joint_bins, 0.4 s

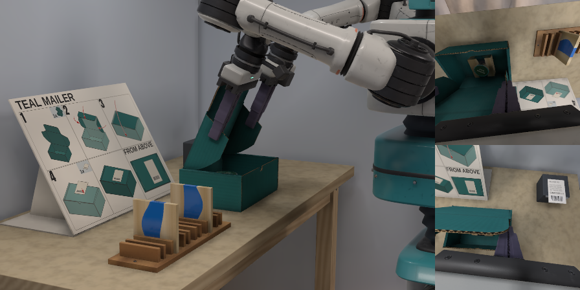R joints 121 39 -115 110 -92 67 71, 524 -158 171, 41 3 -91, 1 -100 -3, 2. L joints 113 19 -104 102 85 -78 91, 510 45 172, 41 3 -91, -13 99 -3, 2. Torso joints 394. Base. Camera -261 1375 423, 49 -85 -18, -87 -50 0

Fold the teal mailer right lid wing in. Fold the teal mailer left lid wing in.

123 146 110 192 28 119 209 0 132 120 103 183 59 127 206 0 127 128 128 128
